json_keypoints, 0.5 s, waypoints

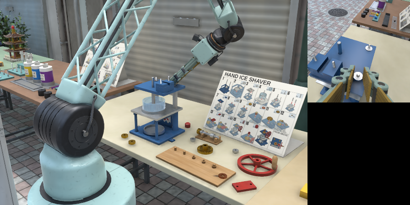R 236 -700 272, 70 17 -70, 23 -97 0, 23. Base. Camera -679 415 686, 65 -68 -35, -73 -68 -3
{"arm": {"points": [152.9, -720.1, 356.1, 231.5, -679.2, 272.4, 241.4, -721.1, 272.2]}, "base": [0.0, 0.0, 0.000]}

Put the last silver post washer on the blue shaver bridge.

{"arm": {"points": [153.5, -719.8, 347.3, 232.8, -682.0, 263.5, 241.3, -718.2, 263.5]}, "base": [-0.1, 0.0, 0.000]}
